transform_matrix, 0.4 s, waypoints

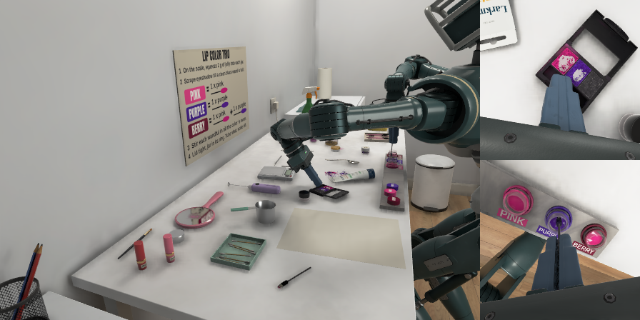R 270 -37 99, -3 -5 -100, 91 -42 0, 2. L 336 332 24, -50 -27 -82, -47 88 0, 0. Base. Camera -275 1166 458, 73 -60 -32, -65 -76 -5
right matrix: 0.422 0.906 -0.028 0.270 0.905 -0.423 -0.047 -0.037 -0.055 -0.005 -0.998 0.099; gripper: 0.002
left matrix: -0.725 -0.471 -0.503 0.336 -0.386 0.882 -0.270 0.332 0.570 -0.001 -0.821 0.024; gripper: 0.000
base: 0.000 0.000 0.000

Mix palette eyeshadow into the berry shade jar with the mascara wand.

right matrix: 0.429 0.903 -0.028 0.263 0.902 -0.430 -0.048 -0.044 -0.055 -0.004 -0.998 0.099; gripper: 0.000
left matrix: -0.727 -0.471 -0.500 0.335 -0.384 0.882 -0.273 0.333 0.570 -0.006 -0.822 0.017
base: 0.000 0.000 0.001
